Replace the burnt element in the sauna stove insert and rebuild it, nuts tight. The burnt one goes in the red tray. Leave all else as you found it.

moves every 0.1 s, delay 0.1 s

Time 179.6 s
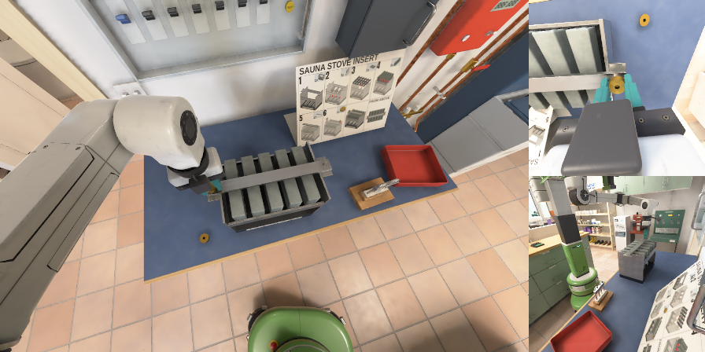C566 R467605288500600501406501466027e456530208

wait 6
R500498500500484500500
R500498500500466500500
R500498500500453500500e500502499
R500498500500446500500
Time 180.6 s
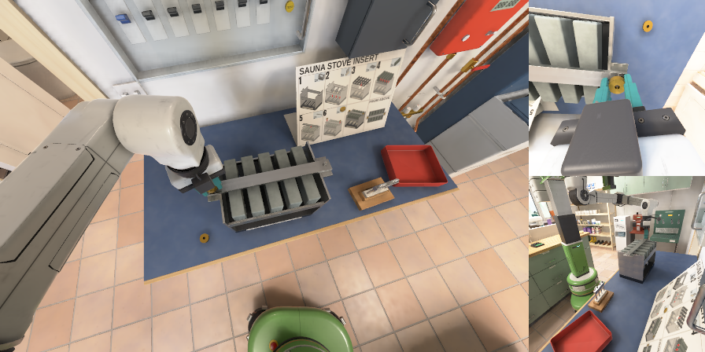C566 R467605288501600501417501444027e456531208

R500498500500442500500e500501499
R500498500500441500500
R500498500500441500500
R500498500500440500500e500503499
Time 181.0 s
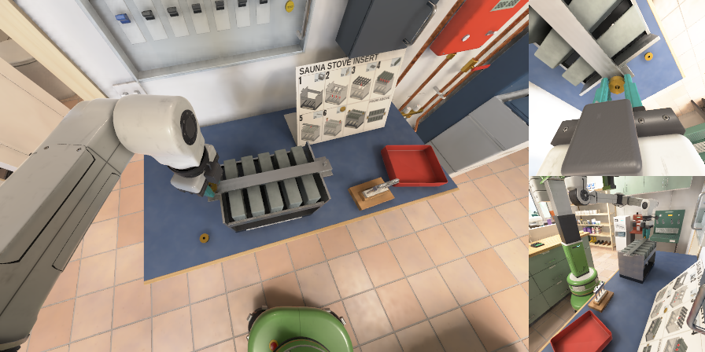C566 R467605288500600500486500401027e456532208

R500498500500440500500
R500498500500441501500
R500498500500441501500e501504501
R500498500500441501500
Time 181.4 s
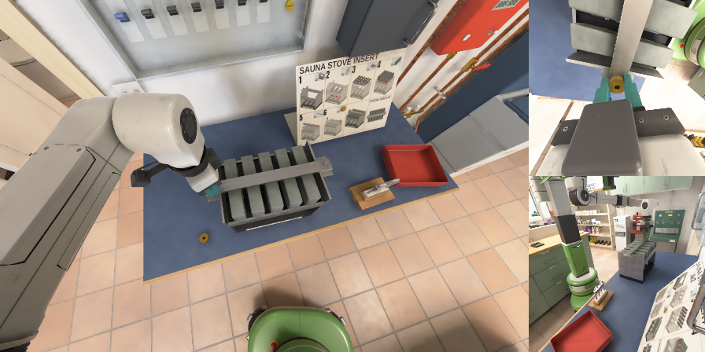C566 R467605288500600500568500427027e456534207

R500498500500441501500e500502499
R500498500501440501500
R500498500501440501500e501506500
R500498500501441501500
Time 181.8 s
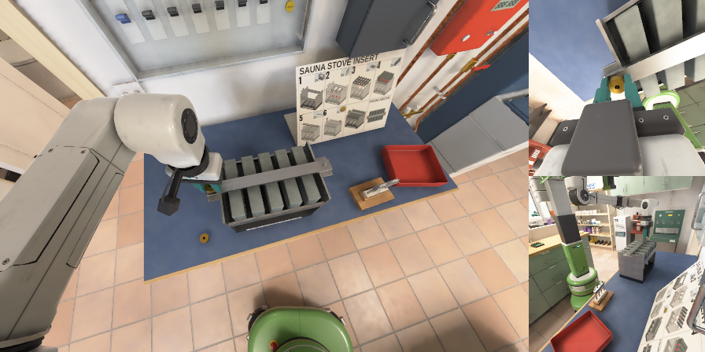C566 R467605288500600500600500506027e457537207

R500498500501441501500e501506500
R500498500501441500500
R500498500500441500500e501506500
R501498500500441500500
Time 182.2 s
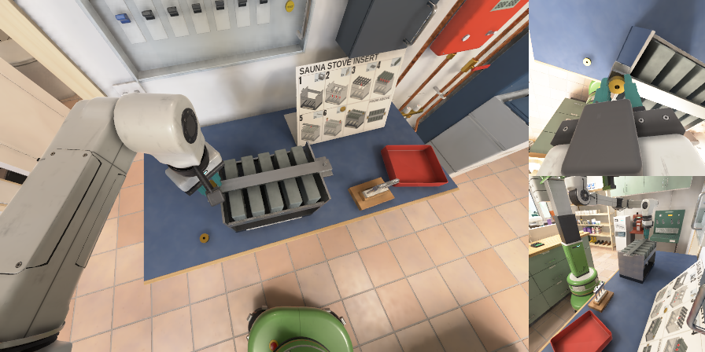C566 R467605288500600500559500581027e457541207

R501498500500441500500e501507498
R501498500500441500500
R501498500500440501500e502509499
R500498500500442501500
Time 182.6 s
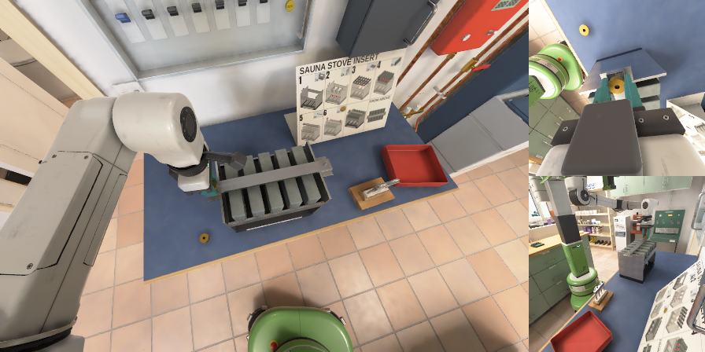C566 R467605288500600499475501597027e458544207

R500498500501451500500e502508499
R500498500501461500510
R500498500500473500500
R501498500501484500500
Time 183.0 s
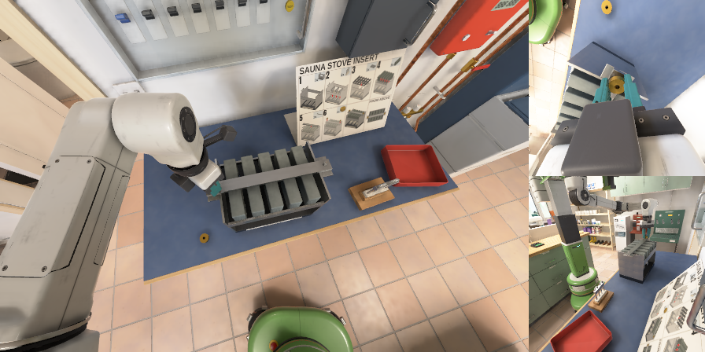C566 R467605288501600500416501555027e459548207

R501498501501492500500
R500499500
hold
hold
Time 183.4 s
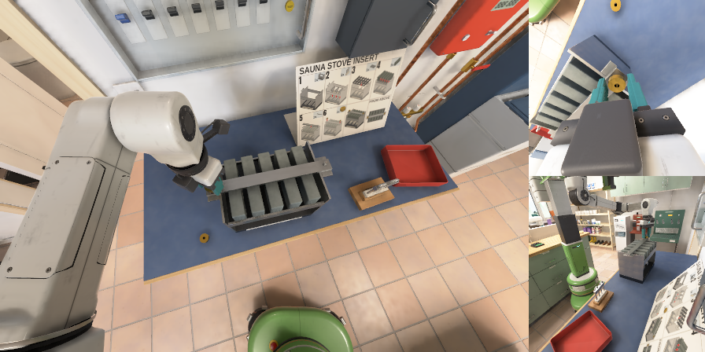C566 R467604289501600500409501541037e459549206

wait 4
R501500500
hold
hold
hold
